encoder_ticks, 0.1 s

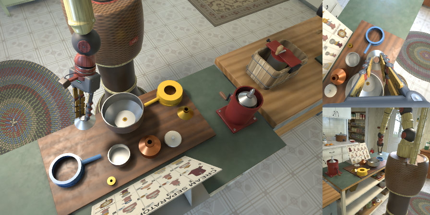R joints 45 23 29 107 -90 14 -56, 387 -453 217, 6 -41 -91, -99 -16 0, 25. Torso joints 463. Base. Camera 847 -585 907, -32 42 -85, 76 64 3
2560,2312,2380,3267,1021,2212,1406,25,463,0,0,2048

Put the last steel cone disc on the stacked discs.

2499,2293,2373,3292,1031,2207,1393,0,463,0,0,2048
